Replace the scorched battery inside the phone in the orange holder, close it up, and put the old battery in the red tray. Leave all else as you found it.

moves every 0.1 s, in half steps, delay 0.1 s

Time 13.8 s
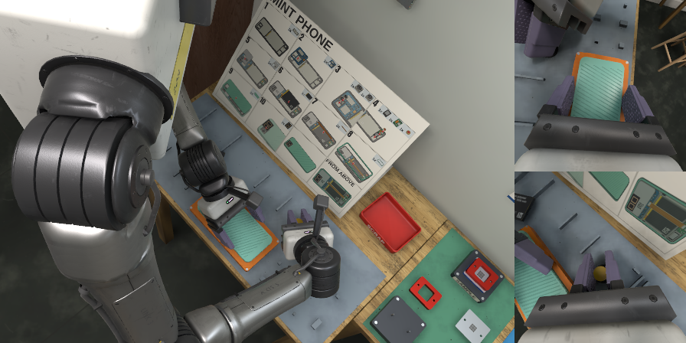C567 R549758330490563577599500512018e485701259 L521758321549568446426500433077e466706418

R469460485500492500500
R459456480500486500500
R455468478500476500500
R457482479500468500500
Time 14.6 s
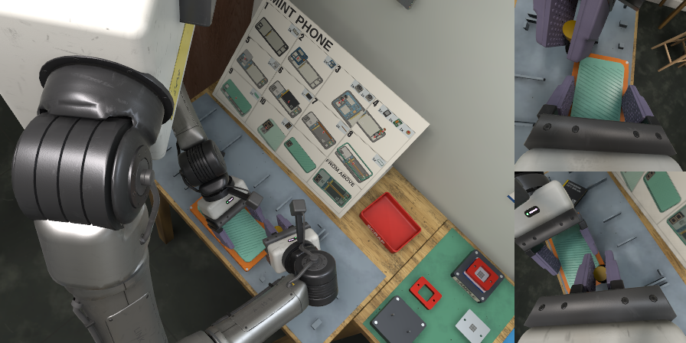C567 R532748321465564569589500545018e483695246 L521758321549568446426500433077e466706419

R462502482500468500500
R466504483500472500500
R469510485500480500500
R474514486500488500500
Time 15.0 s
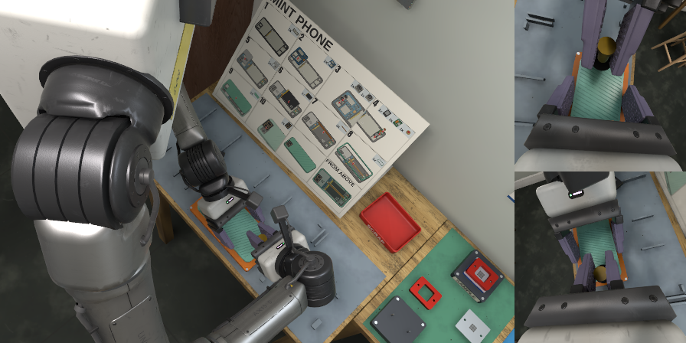C567 R525749317450564559576500565018e484693244 L521758321549568446426500433077e466706418

R482510490
hold
hold
hold
hold
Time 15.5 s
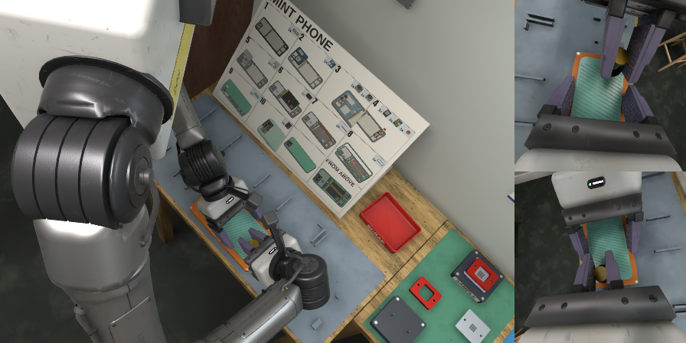C567 R522750315448564557574500567018e483693243 L521758321549568446426500433077e466706418

R498500504
hold
R496500503
hold
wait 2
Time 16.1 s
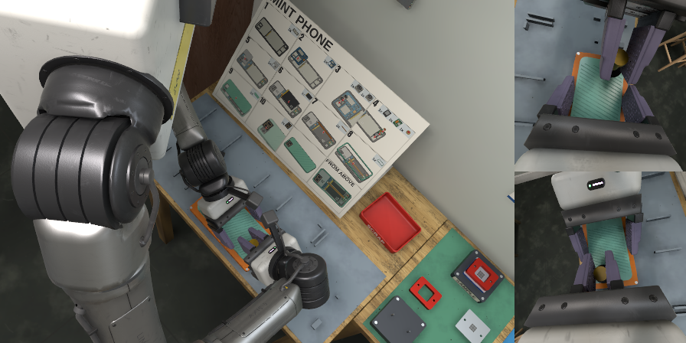C567 R522750315449564557574500567018e483693243 L521758321549568446426500433077e466706418

R497508501
R497516501
R499518502
R499514502
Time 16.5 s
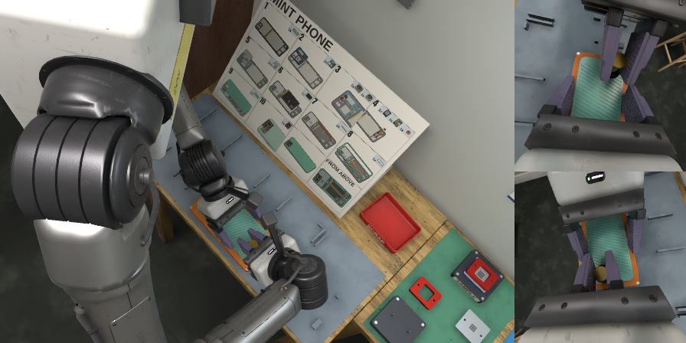C567 R522753315448564557574500567018e484694244 L521758321549568446426500433077e466706418

R495512502
R493510501499500502500
R492510502
hold
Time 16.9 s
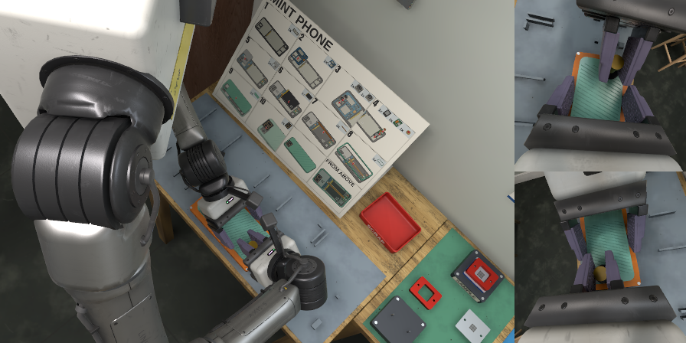C567 R522754315448564557574500567018e484694245 L521758321549568446426500433077e466706419

R495504502
R499500502500500500500
R499498502
R499496502
hold
R502496501
R502494501
hold
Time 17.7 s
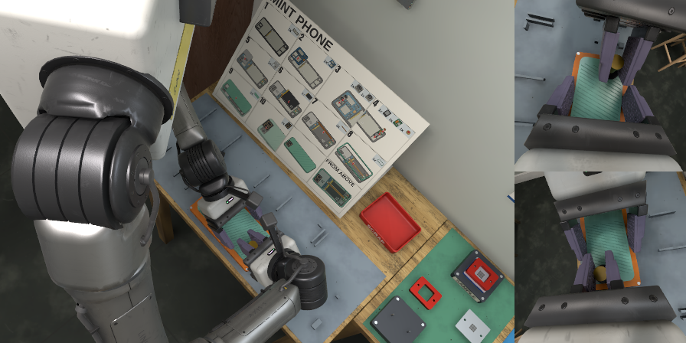C567 R522754315448564557574500567018e484694245 L521758321549568446426500433077e466706418

R502494501
R500498500
R500498500
R502498501
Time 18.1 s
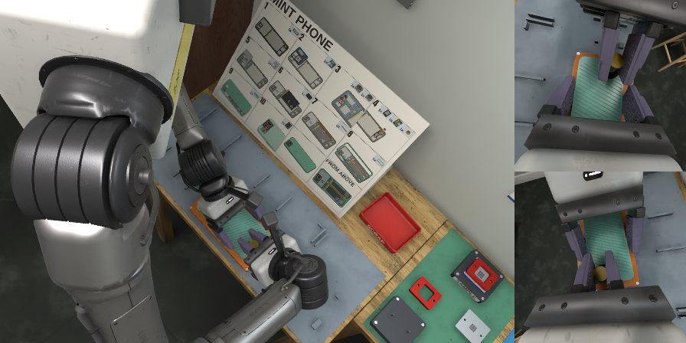C567 R522753316448563557574500567018e484694245 L521758321549568446426500433077e466706418

R502496501
hold
hold
R500498500
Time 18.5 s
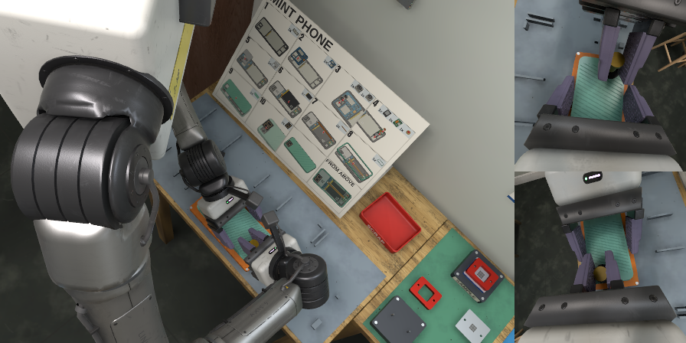C567 R522752316448563557574500567018e484693244 L521758321549568446426500433077e466706418

hold
hold
L499500502500500500500
hold
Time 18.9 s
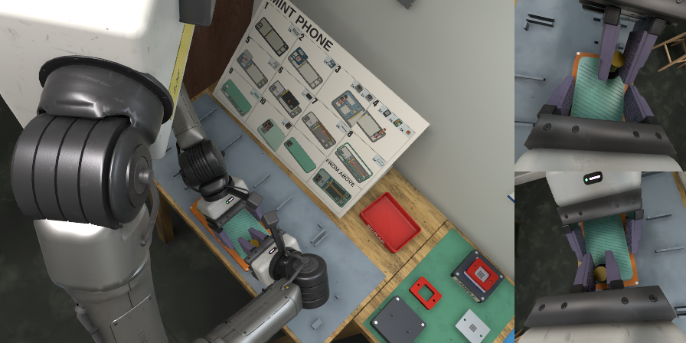C567 R522752316448563557574500567018e484693244 L521758321549568446426500433077e466706419

R500500500
hold
L499500502500500500518
hold
hold
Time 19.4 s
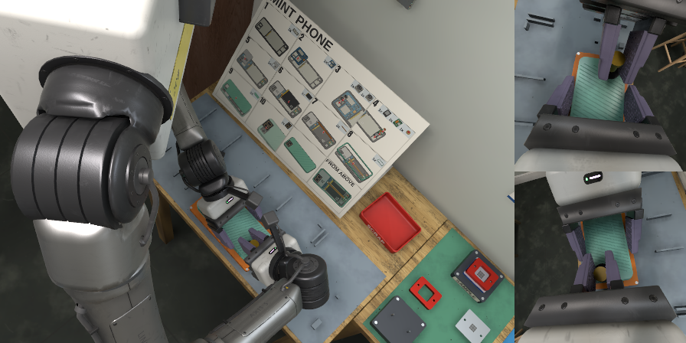C567 R522752315448564557574500567018e484693244 L521758321550568446426500433077e466706418

hold
hold
hold
hold
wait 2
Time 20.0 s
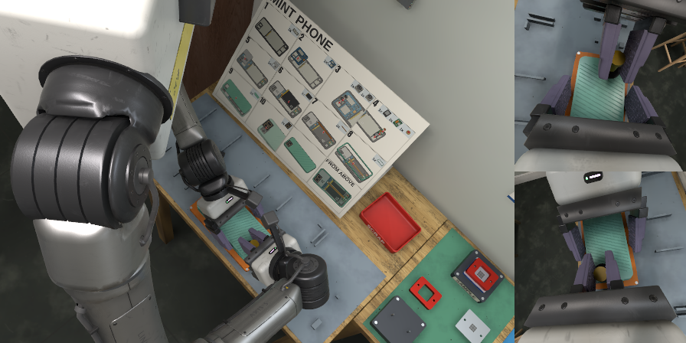C567 R522752316448564557574500567018e484693244 L521758321550568446426500433094e466706419

hold
hold
L501502498502500501500
L501500498
L500488500
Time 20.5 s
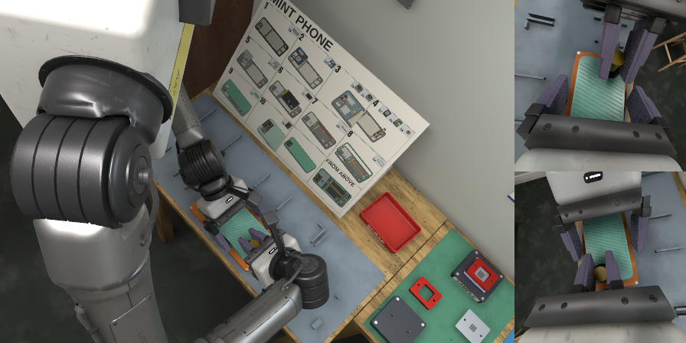C567 R522752316448564557574500567018e484693244 L521758321549569446426500433094e466706418

L497476505498500499500
R500494500 L489466517
R499488502 L478456527498500499500
R507488513 L471460536496500498500
